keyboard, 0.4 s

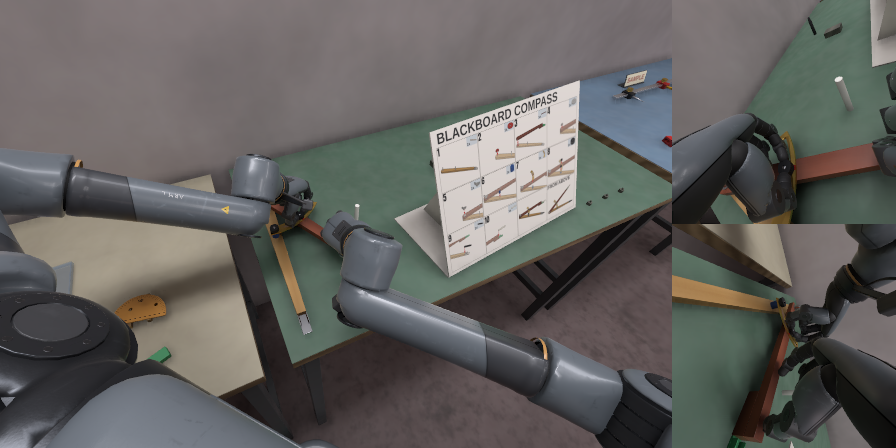R 32 520 401, 34 84 42, -70 -7 71, 35, tips 17 11 124, 27 82 125, 6 44 75, -13 40 67. L -87 535 498, 0 100 0, -28 0 -96, 5, tips 17 -29 107, 25 -58 108, 6 -44 72, -13 -41 63. Base. Head 25 49. Camera 569, 0 75 66, 100 0 0

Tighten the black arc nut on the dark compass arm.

R> x1 L> e4 x5 thumb 0 -2 -1 index -1 2 -1 middle 0 0 -4 ring 0 0 -4
